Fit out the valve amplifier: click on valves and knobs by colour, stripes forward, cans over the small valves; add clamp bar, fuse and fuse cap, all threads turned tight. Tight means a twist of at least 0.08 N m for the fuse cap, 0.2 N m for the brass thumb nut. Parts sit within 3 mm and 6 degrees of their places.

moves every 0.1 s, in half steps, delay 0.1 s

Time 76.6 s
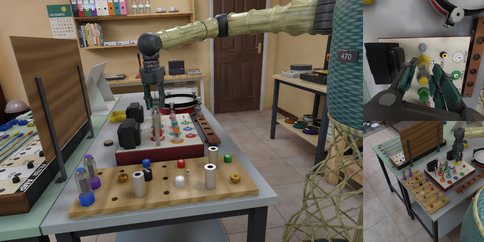C519 R469557472500600500598500481037e551484559

hold
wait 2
R502480498
R502458498
R500436496
R497426490e498478498
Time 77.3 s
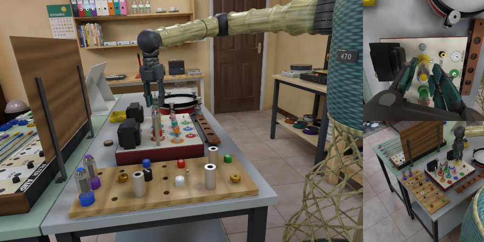C519 R469553472500600500598500481037e552482559

R488438466500502500500e476484481
R481458439e459488469
R474482416500504500500e439486451
R469496404500506500500e431490439
R468502398e426496431
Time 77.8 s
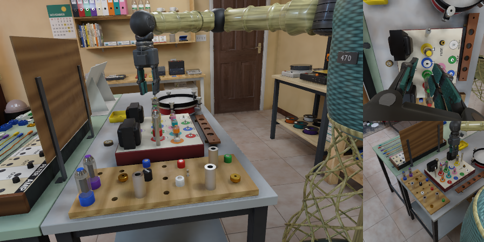C519 R465540461500600500598500480037e543477553

R468504396500504500503e428498427
R466504397500506500500e432496426
R468504400500506502500e436502424
R468502400500504502500e441500423
R470504400500504502500e445498421
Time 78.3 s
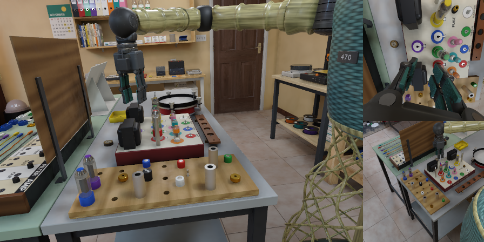C519 R456541433501600500597500475040e524476532

R468504398500506502500e447502417
R468504398500506502500e452502416
R468504400500504500500e456500414
R467502401500504500500e460500413
R467504401500506502500e462504409
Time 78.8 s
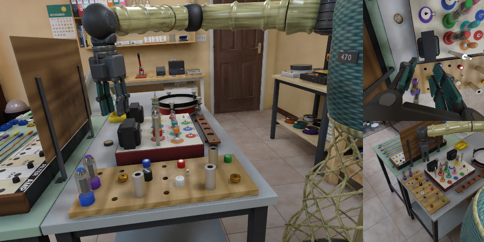C519 R447542405501600500595500470040e509476508

R469506402500506502500e467504407
R469510404e472506410
R472518414500504502500e476514415
R481534439
R490546467
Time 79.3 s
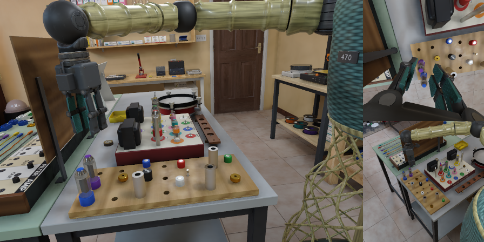C519 R439544379501600501594500466040e500478482

R495546487
R498534498
R502520500e501518506
R502510500e499514508
R500506500
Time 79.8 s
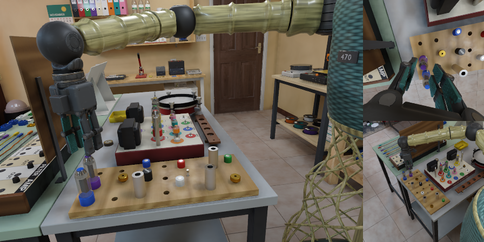C519 R438554374500600500594500465040e499483477

hold
R500502500
hold
hold
hold
hold
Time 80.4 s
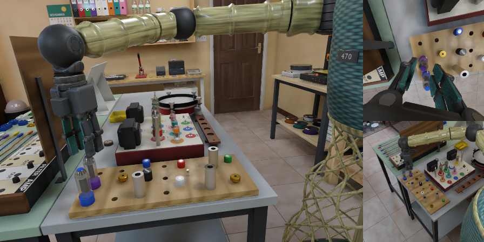C519 R438555375500600500594500465040e499484477

R502512500
R502528500
R500544500
R500548500e500526498
R502542500e502528502
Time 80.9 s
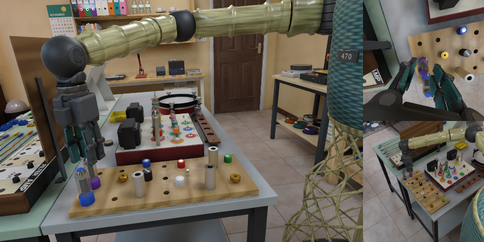C519 R438562375500600500594500465040e499486477

R502530500
R500518500
R500510498
hold
hold
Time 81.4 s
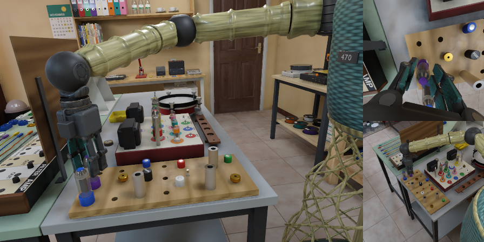C519 R438569375500600500594500465040e499490476

R500500500500502500478
hold
hold
hold
hold
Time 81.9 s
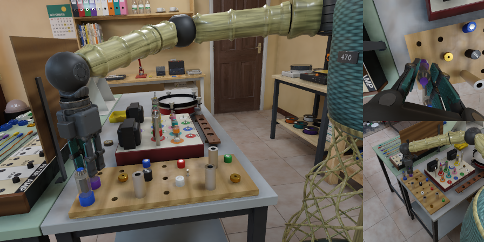C519 R438569375500600500594500465026e499490476

hold
R500480500
R500458500
R501428506e502470514
R504412517500504500500
R508410537500510500500
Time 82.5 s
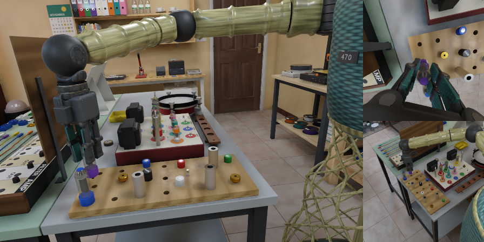C519 R438558376500600500593500464026e499486478

R510416556500514500500e514458554
R514430572500516498500e520470569
R516446584500520498500e525474577
R517460595500524498500e530478584
R521472599500524498500e536486589
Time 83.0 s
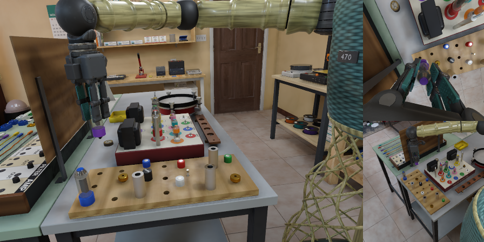C519 R441538394499600500587501450026e504475494

R520482601500524498500e540492589
R520488603500526500500e542492586
R520492605500526498500e546498586
R520494603500524498500e547500580
R520500603502526498500e549498576
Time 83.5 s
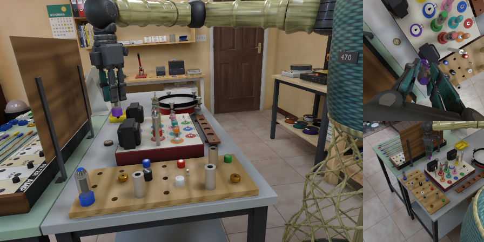C519 R446534422500600499573500431026e515473518

R520508601502524500500e550506572
R518524589500522500500e547512564
R515546574500518500500e538522551
R511560548502512498500e523528531
R503560523
